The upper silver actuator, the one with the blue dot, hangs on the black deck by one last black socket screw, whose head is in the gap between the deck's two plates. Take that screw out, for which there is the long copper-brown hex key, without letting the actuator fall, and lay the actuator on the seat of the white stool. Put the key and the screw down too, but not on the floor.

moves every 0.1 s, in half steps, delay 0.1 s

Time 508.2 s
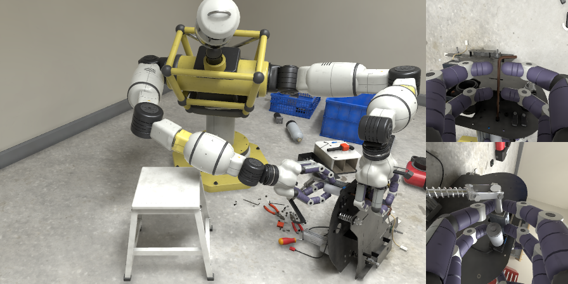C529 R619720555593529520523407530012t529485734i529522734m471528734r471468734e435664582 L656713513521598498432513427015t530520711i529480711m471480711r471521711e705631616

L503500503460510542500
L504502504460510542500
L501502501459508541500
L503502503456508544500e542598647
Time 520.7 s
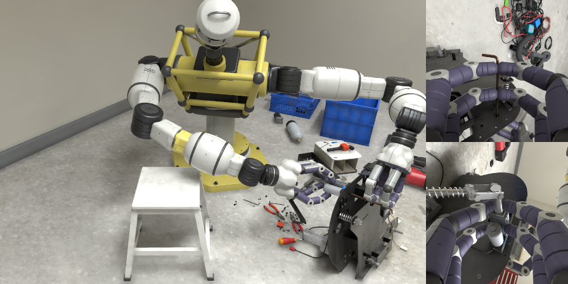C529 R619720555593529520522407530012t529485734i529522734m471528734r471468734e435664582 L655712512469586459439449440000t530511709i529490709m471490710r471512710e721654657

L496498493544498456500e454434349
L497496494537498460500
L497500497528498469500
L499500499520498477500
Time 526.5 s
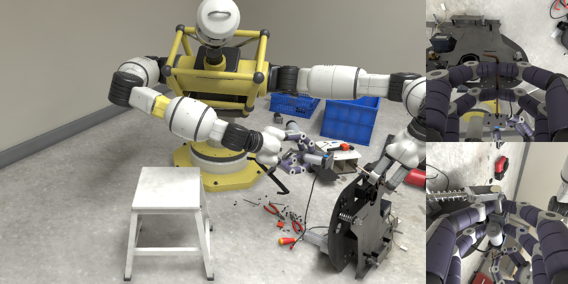C529 R591687565584542535525413543012t530485734i529522734m471526734r471467734e416627583 L655690514481597518431500427000t530511709i529490709m471490710r471512710e702633609

R408452493489480508500
R401462497489482506500
R394468498489482506500
R393470500492482506500
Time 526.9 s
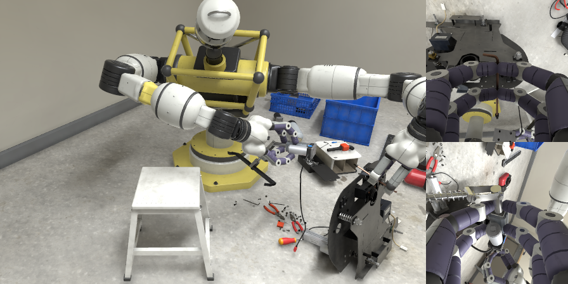C529 R571680565577549542523418552012t530485734i529522734m471526734r471467734e406619586 L655690514481597518431500427000t530511709i529490709m471490710r471512710e702633609

R391470498490482507500
R394472496490482507500
R393474494492482508500e459472516
R394480493493482507500e456476518
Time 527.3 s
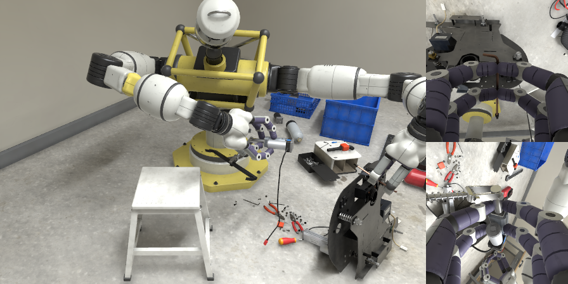C529 R552676565570554547521422559012t530485734i529522734m471526734r471467734e397614589 L655690514481597518431500427000t530511709i529490709m471490710r471512710e702633610

R391486490493484507500e455482517
R394488487493486504500e453484518 Lt500489493m500523484r500476483
R391492484493486504500e455488517
R391494484494486506500e458490517
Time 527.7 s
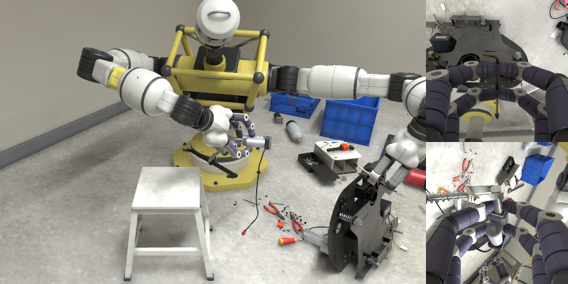C529 R530674563562559551518426565012t530485734i529522734m471526734r471467734e387610592 L655690514481597518431500427000t530511709i529490709m471490710r471512710e702633610

R391496484493486507500e460490517
R391492484493486507500e459492518
R393490486492486506500e459488521
R390496486494488506500e460490520
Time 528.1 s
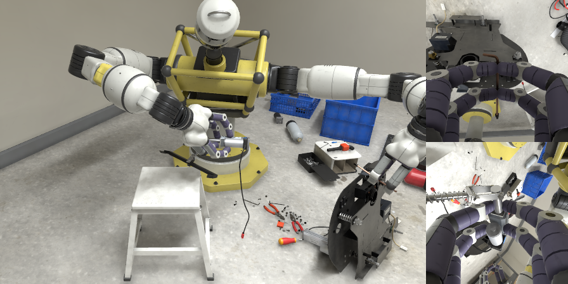C529 R505674561554565554514430570012t530485734i529522734m471526734r471467734e375609597 L655689514481597518431500427000t530511709i529490709m471490710r471512710e702633610

R394498490496488504500e458498520
R395500491496490504500e455498523
R397508496496492504500e448500527
R401512500e443506528
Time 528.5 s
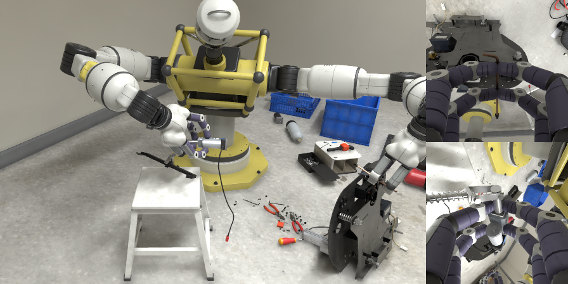C529 R484676559549568555512432573012t530485734i529522734m471526734r471467734e366609601 L655690514481597518431500427000t530511709i529490709m471490710r471512710e702633610

R400512501497496503500e443508528
R402510501e450504527
R421520500499496501500e460506523
R439536499499496501500e470516513 Le496500499
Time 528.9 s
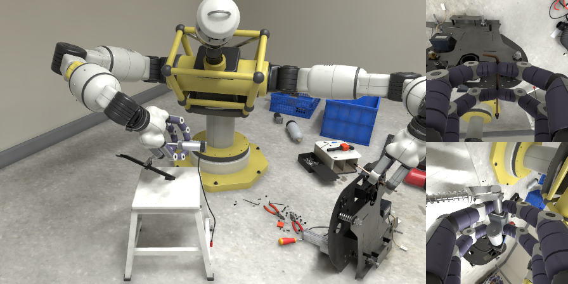C529 R466679560547569555511433574012t530485734i529522734m471526734r471467734e355610607 L655689514481597518431500427000t530511709i529490709m471490710r471512710e702633610

R460550497e480526503
R475550497e486526500
R483542497t500525487i500462481m500464482r500540483e493518499
R487534496e496512499
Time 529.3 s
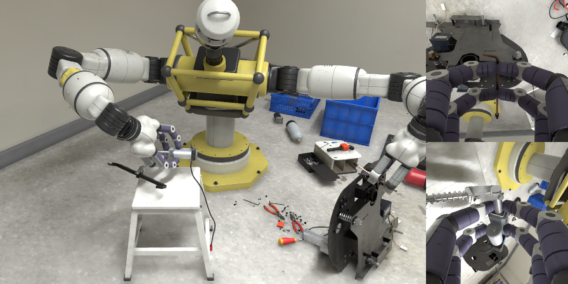C529 R460689560546569556510433574012t530485734i529522734m471526734r471467734e352615607 L655689514481597518431500427000t530511709i529490709m471490710r471512710e702633609

R494512497e497506500
Re497498503
hold
hold
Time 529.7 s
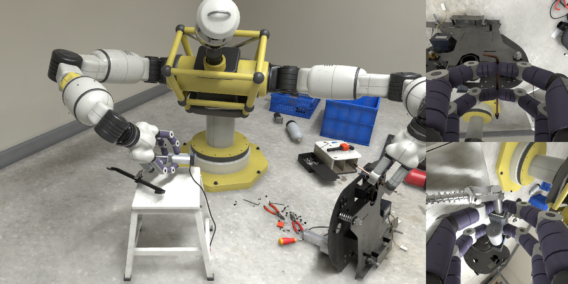C529 R459693560546569556511433574011t530485733i529522734m471526734r471467734e352617607 L655690514481597518431500427000t530511709i529490709m471490710r471512710e702633609

hold
R499494499497500497500
hold
R497498500
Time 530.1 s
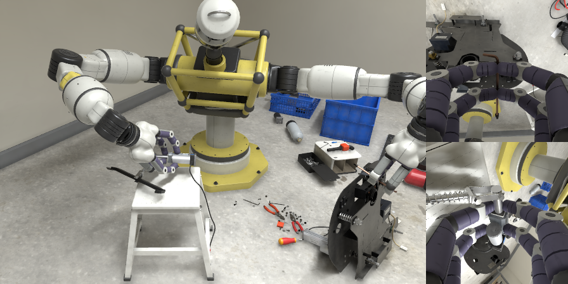C529 R459693559546569556510434574011t530485733i529522734m471526734r471467734e351617607 L655690514481597518431500427000t530511709i529490709m471490710r471512710e702633609

R497506500497500497500
R497516500497500494500
R497524500497500494500
R497526500497500494500
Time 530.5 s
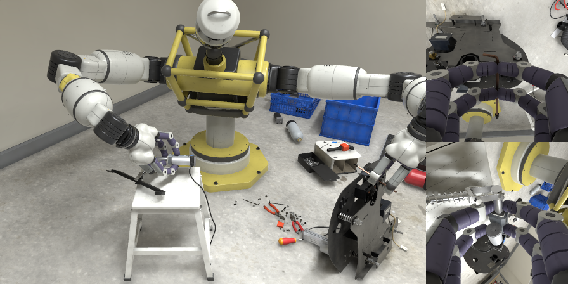C529 R459696560547569555509434575011t530485733i529522734m471526734r471467734e350618607 L655690514481597518431500427000t530511709i529490709m471490710r471512710e702633609

R497522500
R496514499497500497500e496504501
R499508499
R499504499
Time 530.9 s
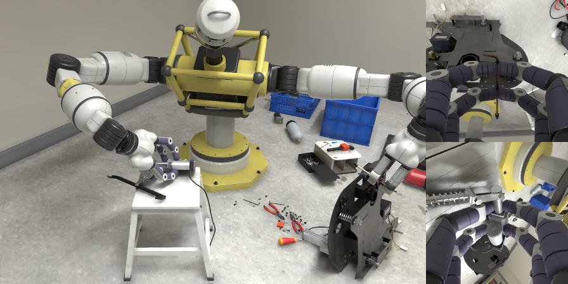C529 R458702560549568555507434575011t530485733i529522734m471526734r471468734e349622607 L655689514481597518431500427000t530511709i529490709m471490710r471512710e702633610

R499502499
R499500499
R499498499
R500498500
hold
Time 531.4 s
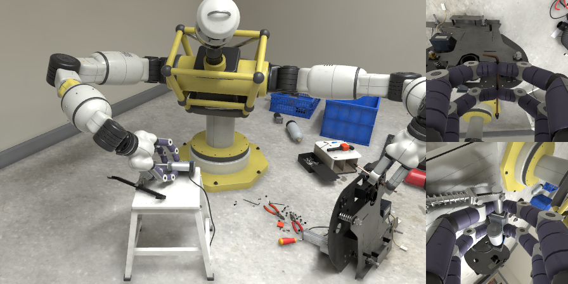C529 R458703560549568554507435576011t529486733i529522734m471526734r471468734e348622607 L655690514481597518431500427000t530511709i529490709m471490710r471512710e702633609

hold
Rt500492500i500503498m500508499r500497500
Rt500487500i500506499m500507498r500494500
Ri500507498r500492500
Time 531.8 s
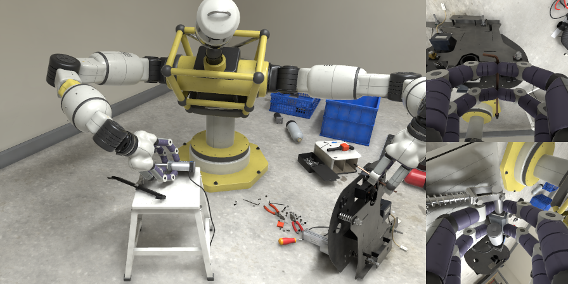C529 R458703560549568554507435576016t529483732i529524733m471527733r471467734e348622607 L655690514481597518431500427000t530511709i529490709m471490710r471512710e702633609

Ri500507499m500511501
R500506500503500500500t500502501i500510501m500512502r500500501
Rt500504501i500513502r500503501
Rt500506502i500509502m500505501
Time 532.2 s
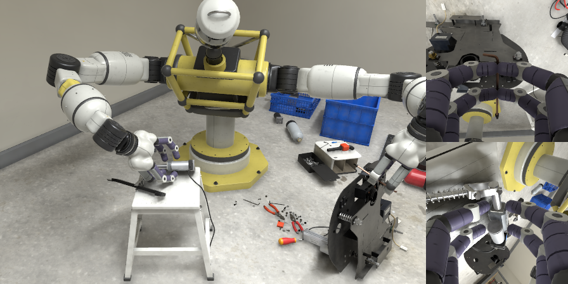C529 R458703560549568554507435575032t529474733i529532733m471539733r471461734e349622607 L655690514481597518431500427000t530511709i529490709m471490710r471512710e702633609

Rt500505502r500502500
Rt500504502
Rt500499500
R500500500t500495499
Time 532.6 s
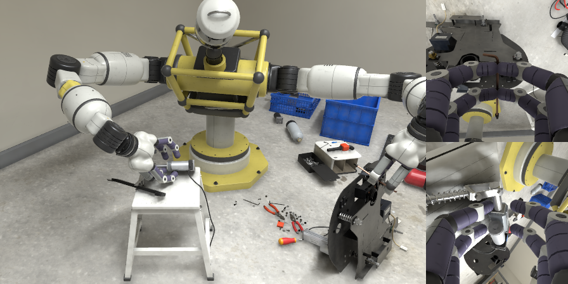C529 R458703560549568555507434575033t529482736i529541734m471543734r471464735e349623607 L655690514481597518431500427000t530511709i529490709m471490710r471512710e702633609

Rt500493498
L496496499
R501496496t500494500 L477488491500502500500
R500490492t500495502 L455476483500504500500t500489494r500475482
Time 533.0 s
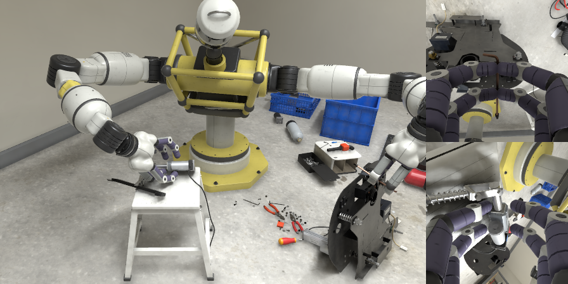C529 R458703560549568555507434575038t529477733i529541734m471543734r471464735e349623607 L654690514481597518431500427000t530511709i529490709m471490710r471512710e702633609

R500484486t500497503 L428462473500506500500
R500478483t500502502 L414454467500508500500
R501472479t500504500 L401450466500510500500e445464439
R499464476 L400454467500510500500e442464445
